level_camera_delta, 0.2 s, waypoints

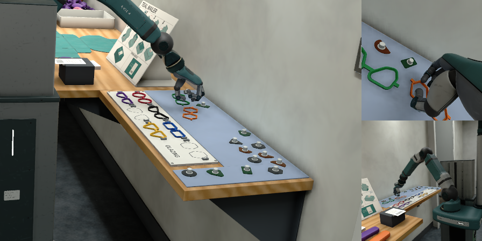R 94 627 1998, -1 100 7, 99 0 10, 8, tips 17 31 107, 18 64 108, 6 43 75. Base. Camera 653, 4 33 94, 99 -11 0

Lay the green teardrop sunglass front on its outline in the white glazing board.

R499500502500500500501t500499499i500500500m500500500 B531500500
